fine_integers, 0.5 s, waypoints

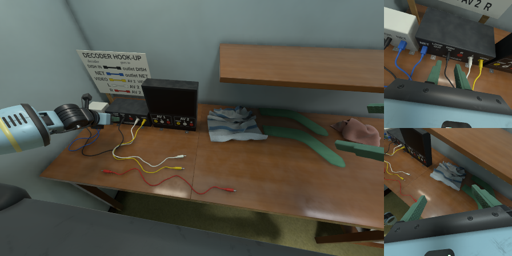R 407 -308 365, 69 40 -60, 68 -65 34, 110. L 584 474 114, 72 3 -70, 3 -100 0, 32. Base. Head 9 47. Camera 167 12 563, 68 10 -73, 15 -99 0
40695,-30788,36526,-24570,-12906,-13877,11000,58425,47376,11448,-28811,-484,-12154,3202,0,0,0,1510,8185

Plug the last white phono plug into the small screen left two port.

40733,-30792,36505,-24578,-12907,-13867,11000,58029,47316,11648,-28885,-467,-12114,3202,-112,-354,0,1505,8186
